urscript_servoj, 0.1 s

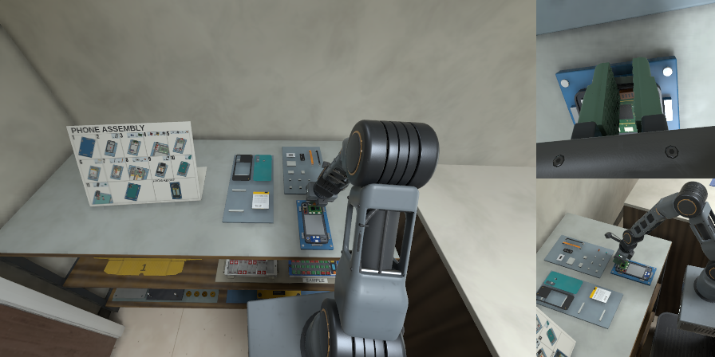R joints 12 30 120 28 12 -31, 507 -73 35, 35 3 -94, -12 -99 -7, 15. Torso joints 513. Base. Head -6 47. Camera 19 158 691, 68 -7 -73, -11 -99 0
servoj([0.2024, 0.5159, 2.0908, 0.4908, 0.2094, -0.5358])
rq_move(214)
set_torso([0.513])
set_base([0.000, 0.000, 0.0000])
set_head([-0.1059, 0.8187])

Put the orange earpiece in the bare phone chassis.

rq_move(173)
